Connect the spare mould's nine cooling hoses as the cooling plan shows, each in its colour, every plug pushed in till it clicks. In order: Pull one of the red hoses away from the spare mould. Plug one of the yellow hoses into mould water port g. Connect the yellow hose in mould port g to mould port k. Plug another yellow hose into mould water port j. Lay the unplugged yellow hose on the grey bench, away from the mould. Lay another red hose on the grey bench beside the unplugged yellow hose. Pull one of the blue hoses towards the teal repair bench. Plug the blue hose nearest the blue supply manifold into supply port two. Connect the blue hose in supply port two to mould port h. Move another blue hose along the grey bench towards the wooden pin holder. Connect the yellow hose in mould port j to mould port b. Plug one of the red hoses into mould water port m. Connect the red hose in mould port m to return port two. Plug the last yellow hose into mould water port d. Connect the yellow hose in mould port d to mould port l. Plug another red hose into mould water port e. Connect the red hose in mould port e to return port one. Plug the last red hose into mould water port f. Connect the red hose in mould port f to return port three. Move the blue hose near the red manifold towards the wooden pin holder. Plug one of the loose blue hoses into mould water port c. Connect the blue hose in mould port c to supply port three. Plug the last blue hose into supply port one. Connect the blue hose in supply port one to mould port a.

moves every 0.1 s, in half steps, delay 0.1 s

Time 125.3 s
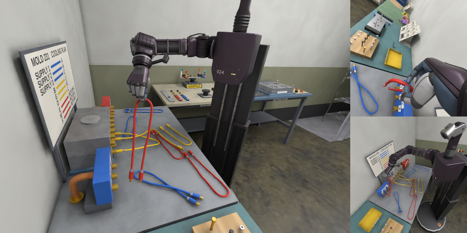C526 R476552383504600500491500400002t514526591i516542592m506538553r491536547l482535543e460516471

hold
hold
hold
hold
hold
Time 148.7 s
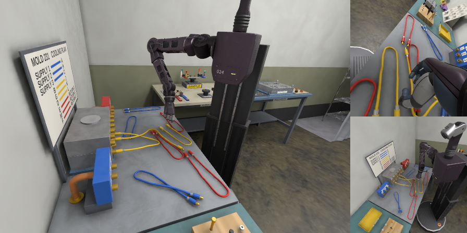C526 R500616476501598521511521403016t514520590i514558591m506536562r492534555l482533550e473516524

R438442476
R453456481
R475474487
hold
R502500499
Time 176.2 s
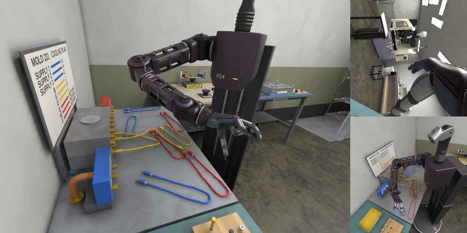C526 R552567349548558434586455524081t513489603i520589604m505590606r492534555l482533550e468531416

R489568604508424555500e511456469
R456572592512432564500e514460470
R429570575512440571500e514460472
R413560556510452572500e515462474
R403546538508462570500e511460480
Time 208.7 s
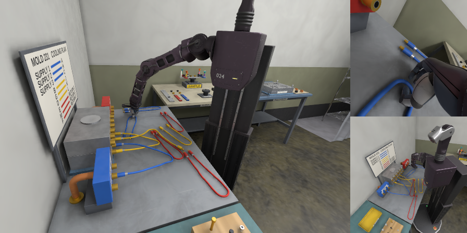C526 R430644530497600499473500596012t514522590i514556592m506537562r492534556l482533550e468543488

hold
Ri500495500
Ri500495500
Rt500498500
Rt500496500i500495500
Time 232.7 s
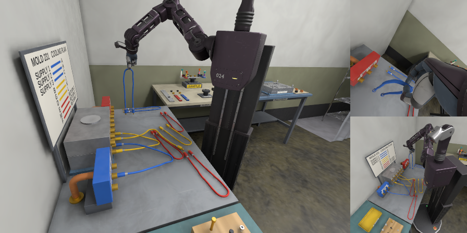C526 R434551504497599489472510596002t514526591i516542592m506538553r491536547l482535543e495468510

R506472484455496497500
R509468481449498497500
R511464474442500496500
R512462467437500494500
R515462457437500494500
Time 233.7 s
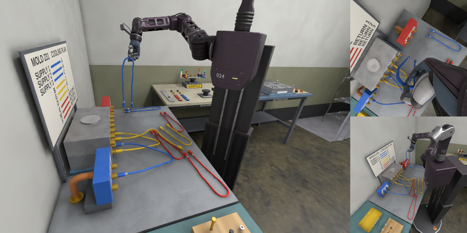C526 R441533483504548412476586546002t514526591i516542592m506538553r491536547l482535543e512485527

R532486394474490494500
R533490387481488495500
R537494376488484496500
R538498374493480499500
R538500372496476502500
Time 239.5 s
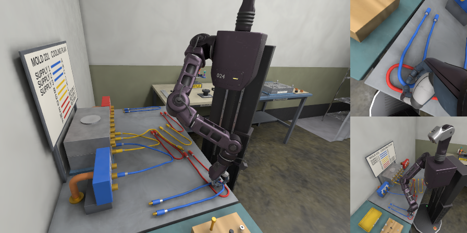C526 R558640376541591504410541484002t514526591i516542592m506538553r491536547l482535543e506562404

hold
Rt501511495i502491493l500500501
Rt501504498i500501497m500499504r500500502l501499502
Rt500496500i498512499m500498507r500497505l501499504
R503498501t500494500i498516500m499499505r500498507l501498506e499508509
Rt500492501i498516500m499500504e499510509
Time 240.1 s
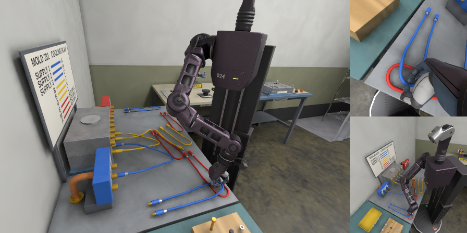C526 R558640376541591504410541484005t514525590i515548591m506536558r492535550l482534545e506562404

R500496500t500496500i499508500m499501504r500500504
R496488500i500502500e492486490
R488476496m500500502l500500501e483468479
R473458492e467446468
R459442489e455426465
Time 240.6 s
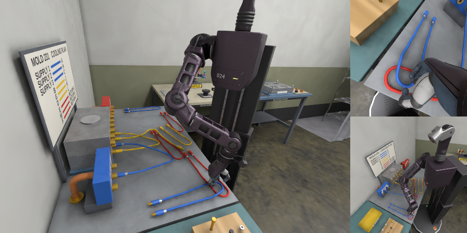C526 R556636376541591504410541484016t514520590i514559592m505537562r492534555l482532550e504560403

R443434483e447410466
R429430475e440410480
R424428473e438410491
R424428473e445408497
R424426473
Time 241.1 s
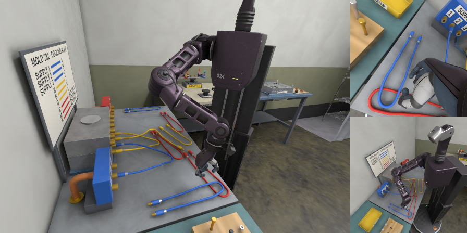C526 R538618370541591503410541484016t514520590i514559592m505537562r492534555l482533550e490539397

R428430474
R439442478
R454456482e473450513
R476474490e487466505
Re499486498
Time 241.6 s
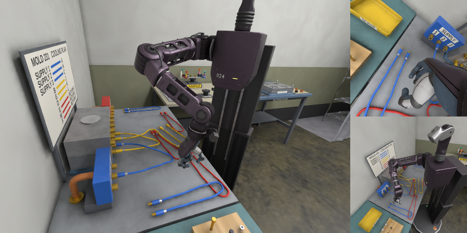C526 R522603364542591504411542483016t514520590i514559592m505537562r492534555l482533550e478521401

hold
R503500501
hold
Rt500498504i500503505m500500504
Rt500490511i500512512m499504519
Rt501479514i503523513m499520536
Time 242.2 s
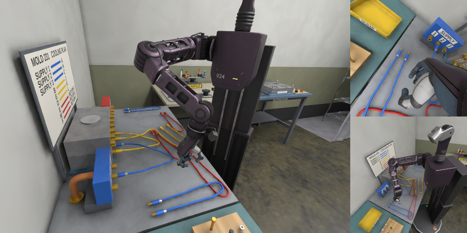C526 R522603364541591504410541484018t514519593i514561595m505536564r492534555l482533550e478519401

Rt500475509i504524507m501546537
Rt499480502i504516501m502545524
Rt498489499i503507499m501535508
Rt498495499m500516500
hold
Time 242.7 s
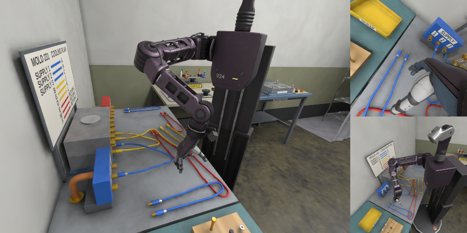C526 R522603364541591504410541484081t513491604i519589604m506585606r492534555l482533550e478519401

Rt500499500i501500500
B499500500
B491497500
B477492500
B464487500
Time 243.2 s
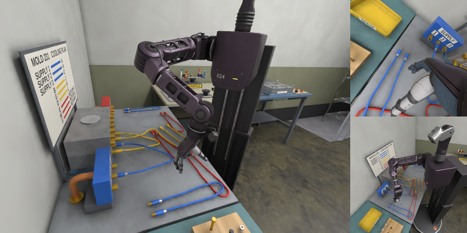C526 R522603366541591504411542484081t513489603i520589604m505589605r492534555l482533550e479519402

B458485500
B459485499
B469489499
B484494500
hold
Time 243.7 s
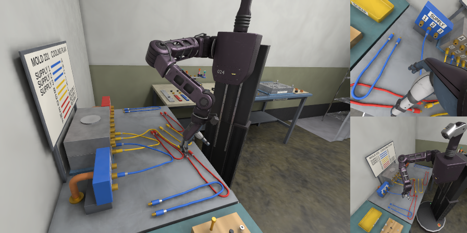C526 R528602389541591503410541483081t513489603i520589604m505589605r492534555l482533550e484519422

hold
hold
hold
hold
hold
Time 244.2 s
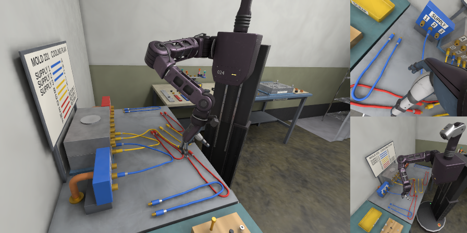C526 R528603387541591504410541484081t513489603i520589604m505589605r492534555l482533550e484519423

hold
hold
hold
hold
hold
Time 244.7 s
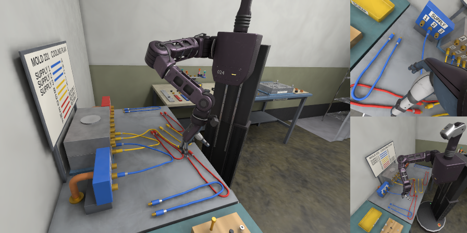C526 R528603387541591504410541484081t513489603i520589604m505589605r492534555l482533550e484519423

R509502505500504496500
R518506512503514486500e492504508
R529508523504524474500e489504511
R541508531509536464500e484508518
R553506539513550453500e480514524
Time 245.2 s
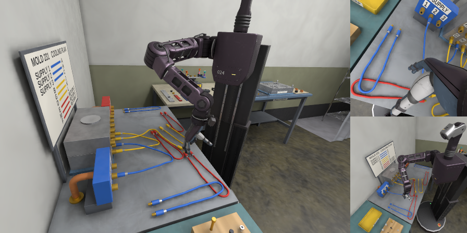C526 R532604390554584500416553496081t513489603i520589604m505589605r492534556l482533550e483520424

R563500541519564447500e476516530
R570490542525578440500e473518535
R572478537532592432500e468520544
R566466529541602427500e468522548
R554456516553614424500e468520552
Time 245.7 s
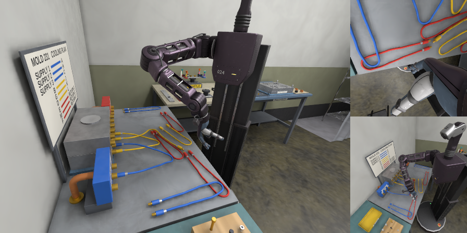C526 R550601399579550465473580554081t513489603i520589604m505589605r492534556l482533550e477524433

R540448503563624422500e468524559
R518448490572630418500e469528567
R490454482578632416500
R465468478582632416500
R442482481581632414500e476526577
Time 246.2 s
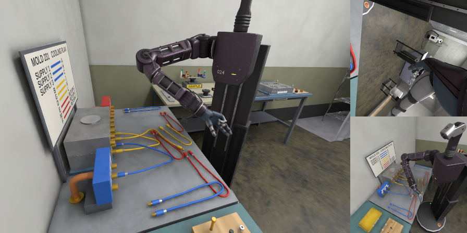C526 R552588396535545418588514546081t513489603i520589604m505589605r492534556l482533550e469529447

R421500492580632417500e482524577
R405516507576632418500e483518579
R398530525568628424500e487512573
R397538543561624433500e490508569
R402542560554618443500e494506563
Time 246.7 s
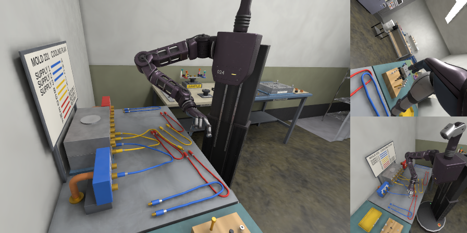C526 R528592398498586449555458428081t513489603i520589604m505589605r492534556l482533550e464533466

R412542574548610454500e496502558
R424540582540600466500e497502551
R435534583535588475500e499498544
R449526580529576481500e500498537
R460516566521560489500e501498528
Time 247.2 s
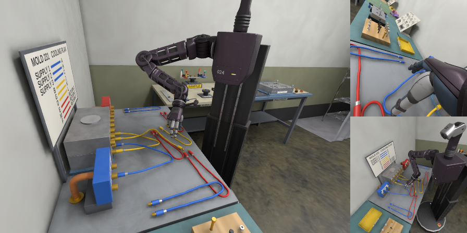C526 R507603420504599486461488409081t513489603i520589604m505589605r492534556l482533550e463534481

R472512553517544495500e500498522
R484506535512528497500e501498513
R494502516506514500500
hold
R502500499
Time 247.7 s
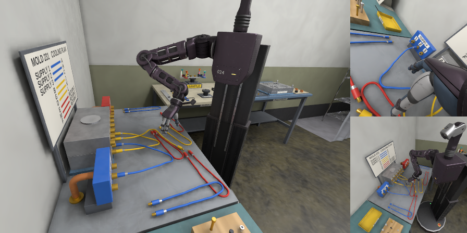C526 R502605430505600495436500423081t513489603i520589604m505589605r492534556l482533550e463533486

R502500499500500500500
hold
R506518515t500513501i500488501m500487500e507514517
R514550540498500501500e520540542
R520570559497500503500t500512501i500488500m500488500e528554558
R521576565497500503500i500490499m500488500e530550552
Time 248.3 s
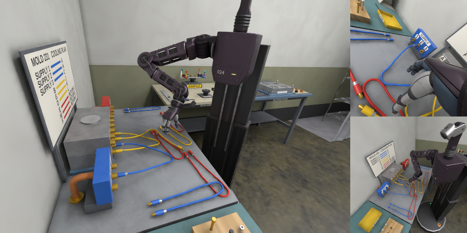C526 R503610434505600495436500423070t513497604i520579606m505580605r492534556l482533550e465537489

R519574555t500503499i500488500m500488500
R514576538498500501500t500503498i500488500m500488500e526540520
R508558520t500508499i500489500m500489500e521532515
R504528509t500511500i500495500m500495500
Rt500511500i500496500m500496500
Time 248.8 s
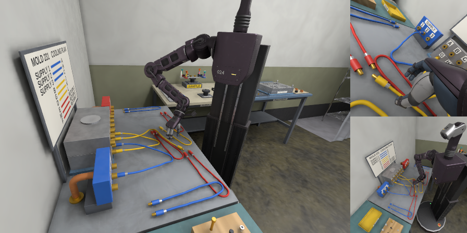C526 R506629446504600493436497423044t513507605i520563605m505563605r492534556l482533550e472549498

Rt500501500i500499500
Rt500505499i499495499m500494499r500500499l500500499
Rt500504500i500499500m500499500r500499500l500501500
Rr500499500
Rt500503500i500499500m501500500r500500501
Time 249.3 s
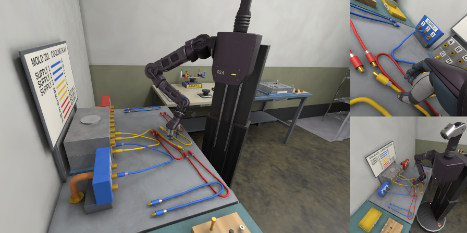C526 R506630447504600493436497423028t513517604i520557605m505557605r492534555l482533550e472549498

Rt500509498i500495499m500496499r500501498l500500499
Rt499501500i500501500m500501500r500501500l500499500
hold
R501500497r500500501
R500500496
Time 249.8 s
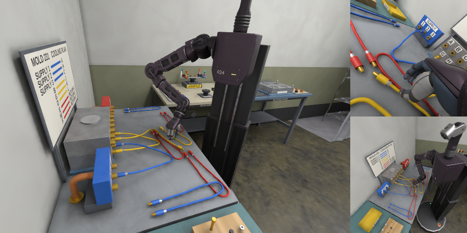C526 R506630447504600493436497423024t513522604i520557605m505558605r492534555l482533550e472549498

Rt500499500
hold
hold
R515510489501498497500t500503500i500497500m500497500
R528520478t501505499i500498500m500498500
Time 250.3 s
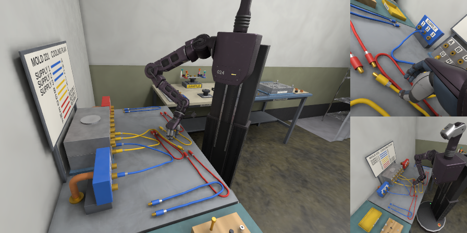C526 R506630446504600493436497423027t512520604i520559605m505559605r492534555l482532550e472549498

R529524477503498497500t500503500i500497500m500497500
R523524482503498497500t500505499
R513524490501498497500t500498500i500501500m500501500
R507522497t500505499i500497499m500497499r500500499
R504512500t500498501i500499500m500500501r500499500
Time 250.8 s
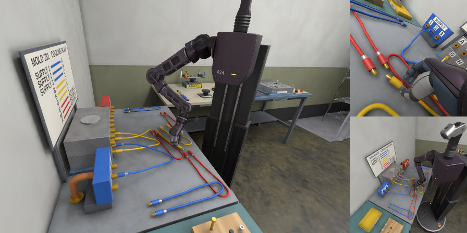C526 R512637442507600495437500422020t513524604i520556605m505556605r492534555l482532550e475555492

R506504504500498500500m500500501
R508500508i500501501r500500501
R511500511500498500500
R511500511500498500500
R511500511500496500500
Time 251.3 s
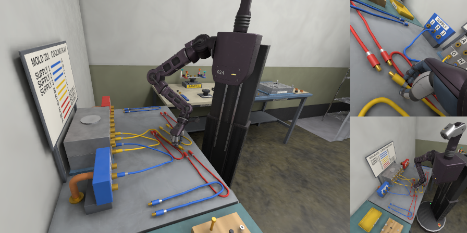C526 R514638444507600495438500421020t513523605i520556606m505556606r492534556l482532550e476557493

R508502510
R506504510500498500500
R501508508
R496512506
R494510502e498498494
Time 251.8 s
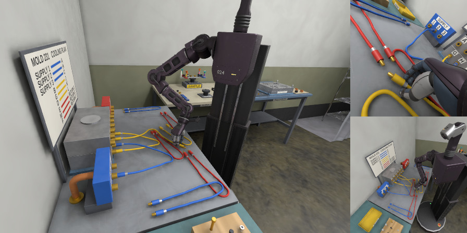C526 R515639447507600495440500420021t513523605i520556606m505556606r492534556l482532550e477557494

R496508502
hold
hold
R497502499m500501500
R492504497t500506500i500494500m500495500
hold
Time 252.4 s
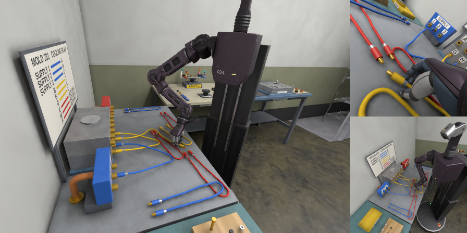C526 R514640447507600494440500420020t513523605i520556606m505555605r492534556l482532550e476557494

Ri500494500
Rt500507499i500493499m500496500
Ri500493499m500496500
Rt500501499i500499499m500496500
Rm500496500
